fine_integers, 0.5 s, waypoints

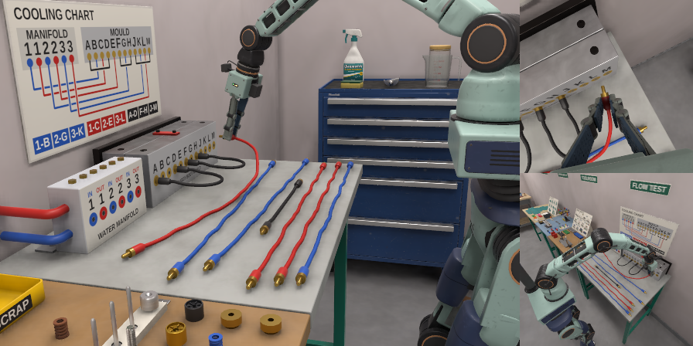R 682 -281 109, 33 -8 -94, -20 -98 1, 16. Base. Camera 185 1081 398, 28 -92 -28, -96 -28 -3
68177,-28064,10902,30376,-3032,5280,1575,0,0,0

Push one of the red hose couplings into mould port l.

70017,-27941,7502,30856,-158,5354,0,-57,2,0
